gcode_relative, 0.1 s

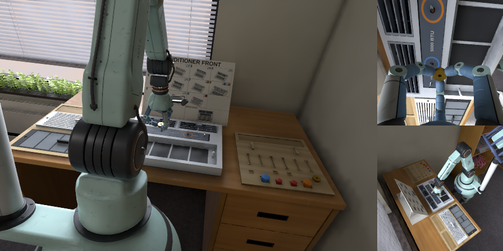R 348 -9 80, 1 -2 -100, -90 43 -1, 22, tips 0 -20 132, 16 9 132, -16 10 132. Base. Camera -364 -177 562, 84 7 -54, 13 -99 7

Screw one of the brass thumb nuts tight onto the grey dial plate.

G91 G1 X4.9 Y15.5 Z-0.9 A0.2 B0.1 C6.6 S7.4
